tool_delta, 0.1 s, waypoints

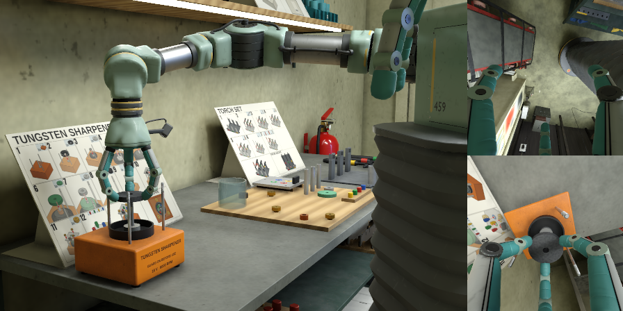R -204 238 1033, 0 100 0, 19 0 -98, 49, tips 0 -32 146, 29 17 146, -28 16 146. L 179 11 475, 0 100 0, -17 0 99, 142, tips 0 82 147, 71 -41 147, -71 -41 147. Base. Camera 397, 0 16 99, 100 0 0

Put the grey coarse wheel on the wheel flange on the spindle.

R500500506500500500485t500510497i486492495m514493496 L500500500500500500500 B500501501
